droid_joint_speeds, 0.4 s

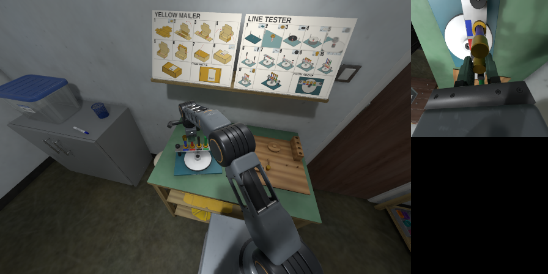R joints -40 52 62 0 66 -74, 514 377 182, 0 0 -100, 91 41 -1, 24. Torso joints 548. Base. Camera 17 184 774, 65 15 -74, 22 -98 0

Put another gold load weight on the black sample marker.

[0.00, 0.00, 0.00, 0.00, 0.00, 0.00, 0.61, 0.000, 0.000, 0.000, 0.000]
